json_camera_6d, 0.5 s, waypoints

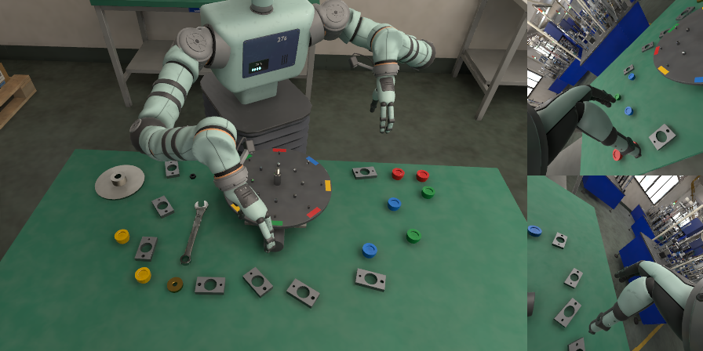R -16 110 754, 1 71 71, 63 54 -55, 81, tips 13 -9 104, 18 87 105, 3 88 105. L 314 -155 1019, 1 71 70, -12 -70 70, 81, tips 13 8 104, 18 -86 105, 3 -87 105. Base. Camera 822, -1 -71 -70
{"right": {"position": [-0.016, 0.110, 0.754], "rotation": [0.777, -0.448, 0.442, 0.630, 0.544, -0.554], "gripper": 0.081, "thumb": [0.013, -0.009, 0.104], "index": [0.018, 0.087, 0.105], "middle": [0.003, 0.088, 0.105]}, "left": {"position": [0.314, -0.155, 1.019], "rotation": [-0.993, 0.088, -0.079, -0.118, -0.699, 0.705], "gripper": 0.081, "thumb": [0.013, 0.008, 0.104], "index": [0.018, -0.086, 0.105], "middle": [0.003, -0.087, 0.105]}, "base": [0.000, 0.000, 0.000]}

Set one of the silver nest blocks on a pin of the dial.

{"right": {"position": [-0.014, 0.185, 0.827], "rotation": [0.772, -0.449, 0.450, 0.636, 0.540, -0.551], "gripper": 0.081, "thumb": [0.013, -0.009, 0.104], "index": [0.018, 0.086, 0.105], "middle": [0.003, 0.087, 0.105]}, "left": {"position": [0.316, -0.080, 1.093], "rotation": [-0.993, 0.088, -0.078, -0.117, -0.699, 0.705], "gripper": 0.051, "thumb": [0.013, -0.005, 0.105], "index": [0.018, -0.073, 0.106], "middle": [0.004, -0.073, 0.105]}, "base": [0.000, 0.000, 0.000]}
